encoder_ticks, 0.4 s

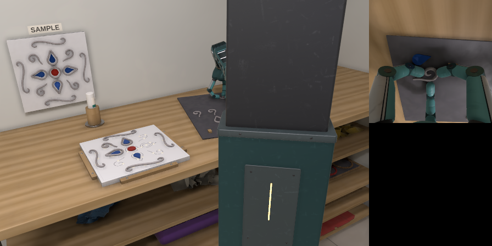R joints -23 44 60 -17 -67 -154, 633 203 6, 0 0 -100, -100 2 0, 29, tips 0 -23 137, 20 11 136, -20 12 136. Torso joints 615. Base. Camera -808 30 538, 89 22 -41, 22 -97 -4
1785,2548,2728,1856,1283,291,29,0,-23,137,20,11,136,-20,12,136,615,0,0,2048

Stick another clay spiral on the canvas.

1785,2548,2726,1858,1286,292,12,0,-21,136,17,10,136,-17,10,135,615,0,0,2048
